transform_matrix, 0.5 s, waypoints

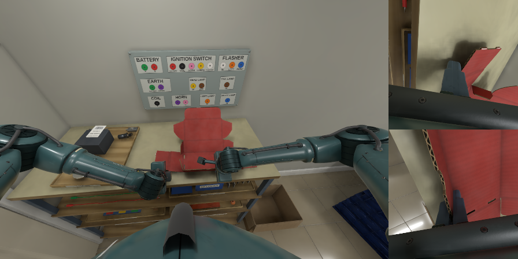R 433 -135 19, 41 0 -91, 91 -1 41, 3. L 437 107 22, 65 2 -76, 76 0 65, 0. Base. Camera 113 -6 553, 75 -6 -66, -7 -100 0
right matrix: 0.009 0.912 0.410 0.433 1.000 -0.010 0.002 -0.135 0.006 0.410 -0.912 0.019; gripper: 0.003
left matrix: -0.015 0.763 0.647 0.437 1.000 0.005 0.017 0.107 0.010 0.647 -0.763 0.022; gripper: 0.000
base: 0.000 0.000 0.000

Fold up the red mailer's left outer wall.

right matrix: -0.011 0.882 0.472 0.429 1.000 0.009 0.006 -0.135 0.001 0.472 -0.882 0.012; gripper: 0.000
left matrix: -0.012 0.761 0.648 0.438 1.000 0.003 0.016 0.067 0.010 0.648 -0.761 0.053
